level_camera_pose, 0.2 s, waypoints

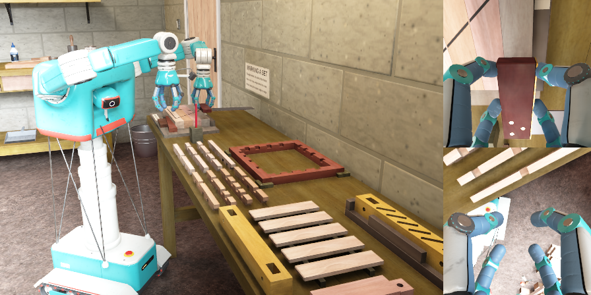R -186 314 1416, 0 100 0, -81 0 -59, 43, tips 0 -29 123, 29 0 123, 0 28 123, -28 0 123. L -89 404 1844, -4 100 -1, 50 3 87, 50, tips 0 32 122, 33 0 122, 0 -32 122, -32 0 122. Base. Camera 508, 0 31 95, 100 2 0
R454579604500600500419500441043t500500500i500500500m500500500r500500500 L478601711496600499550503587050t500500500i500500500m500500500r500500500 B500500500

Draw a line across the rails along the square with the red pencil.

R454578604500600500419500441044 L478601711496600499550503587035t500471485i459500476m500540476r541500476 B490495559
